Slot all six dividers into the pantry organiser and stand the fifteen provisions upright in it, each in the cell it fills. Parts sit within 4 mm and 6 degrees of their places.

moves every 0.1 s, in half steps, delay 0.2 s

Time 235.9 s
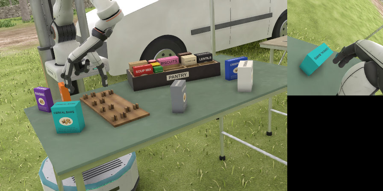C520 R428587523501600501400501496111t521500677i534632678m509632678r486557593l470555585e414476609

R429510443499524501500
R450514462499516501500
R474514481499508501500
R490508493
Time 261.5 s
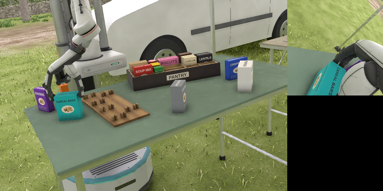C520 R406599541500600500400500505098t521506677i533626678m509624678r486557594l469555585e421471623

Rt500498500i500496500m501500500
Ri500501500m500501500
Rt500507500i500499500m500497500r500500499l501500499
Rt501515500i500495500m500493499r500500496l501501496
Rt501521500i500491500m500490499
R499494501t500518500r500500496l501501496
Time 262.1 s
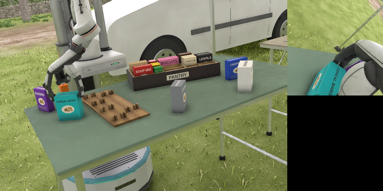C520 R406599541500600500400500505094t521507677i533623678m509622678r486557593l470556584e421471623

R499486501t500519499i499490499m500488498r500500496l501501497
R504468507r500500496l501501497
R512448516500498500500i499491500r500501496l500501497
R526436530r500501496l500501497
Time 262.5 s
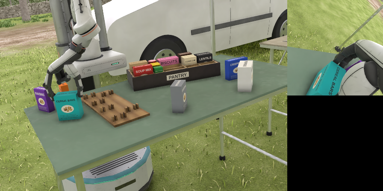C520 R406598541500600500400500505090t521510677i534621678m509621678r486557587l470557579e421470625

R543436548501496501500
R555446564501494501500m499490499r499501496l500501497
R563458572500494500500
R566468575501494499500
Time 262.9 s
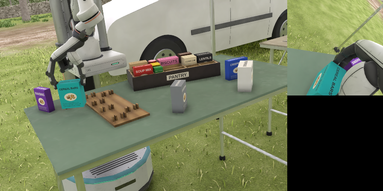C520 R413585549500600500400500503090t521510677i533620678m509620678r486558583l470558575e421463638

R569470578501494499500m500490499r500502498l500501498
R569470578501494499500
R570472577503494500500
R569472575503494500500
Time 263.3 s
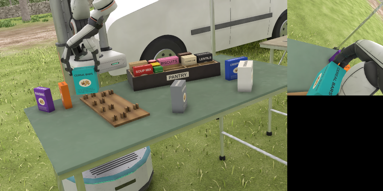C520 R428577565499600499400499498090t521510677i533620678m509620678r486559580l469560573e421459652

R567470577503492497500
R569470578503492497500
R569470578503494497500
R569472575503494497500
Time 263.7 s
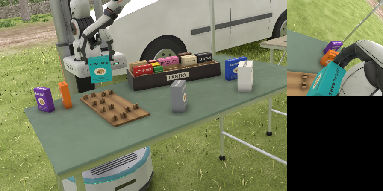C520 R443571582499600499400499493089t521510677i533620678m509620678r486560579l469560572e418457661

R569474575504494499500
R572480578504494499500
R572488578503494497500
R572494578503492497500
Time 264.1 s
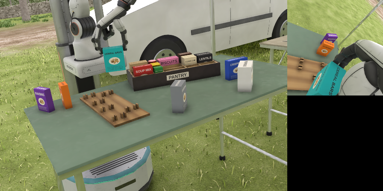C520 R459565599499600499401499488090t521510677i533620678m509620678r486560579l469560572e418457665

R572496578503492497500
R569502575503494497500
R562508571503494497500
R548512554
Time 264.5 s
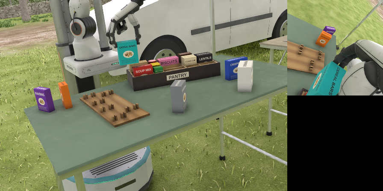C520 R474564616499600499402499483090t521510677i533620678m509620678r486560579l469560572e422457666

R527514532503498497500
R512510513
R503504503
R500500500501500499500
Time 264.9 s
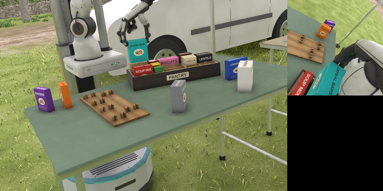C520 R484567626499600499402499480090t521510677i533620678m509620678r486560579l469560572e427458666

hold
hold
hold
hold
R497498497
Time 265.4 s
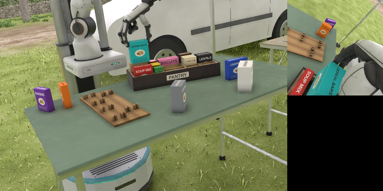C520 R484567627500600500402500480090t521510677i533620678m509620678r486560579l469560572e427458666

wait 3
R496500498
R496504498
R496512498
R497524500500498500500
